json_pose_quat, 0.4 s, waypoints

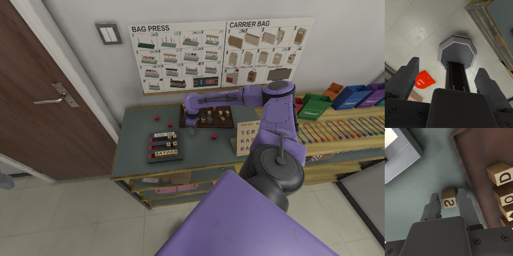R 456 -425 37, 0 0 -100, 47 -88 0, 31. L 427 176 406, 0 0 -100, 0 -100 0, 94. Head -46 51. Camera 103 -55 686, 44 -45 -78, -72 -69 0
{"right": {"position": [0.456, -0.425, 0.037], "rotation": [0.000, -0.970, -0.244, -0.001], "gripper": 0.031}, "left": {"position": [0.427, 0.176, 0.406], "rotation": [0.000, -1.000, 0.000, 0.000], "gripper": 0.094}, "head": [-0.807, 0.890]}

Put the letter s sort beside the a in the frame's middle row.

{"right": {"position": [0.458, -0.423, 0.058], "rotation": [0.002, -0.970, -0.242, 0.000]}, "left": {"position": [0.427, 0.177, 0.406], "rotation": [0.000, -1.000, -0.002, 0.000]}}
